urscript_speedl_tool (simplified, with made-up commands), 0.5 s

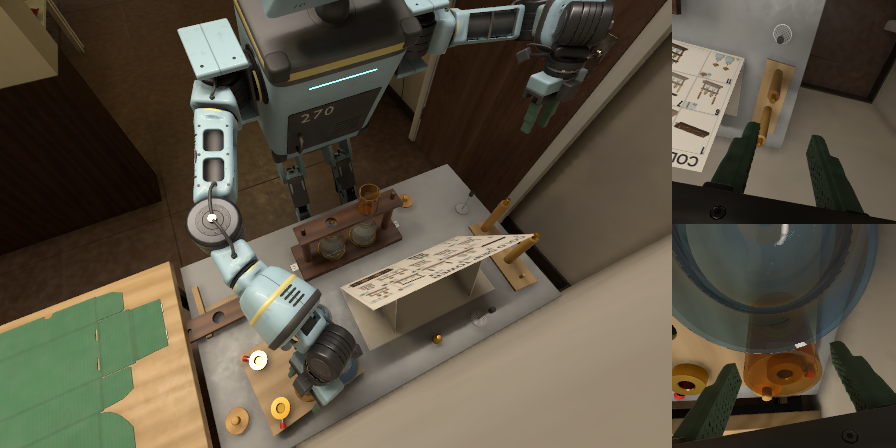R -67 777 39, -29 93 -24, 65 1 -76, 78. L 473 501 580, 7 98 -16, 90 0 43, 42. Base. Camera 1604, 0 86 52, 100 0 0

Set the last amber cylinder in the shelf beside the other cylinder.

right: speedl(in_tool([0.005, 0.000, 0.012, 0.00, 0.00, 0.00]), a=5)
right: rq_move(168)
left: speedl(in_tool([0.000, 0.000, 0.000, 0.00, 0.00, 0.00]), a=5)
left: rq_move(158)
set_base([0.000, 0.000, 0.000])
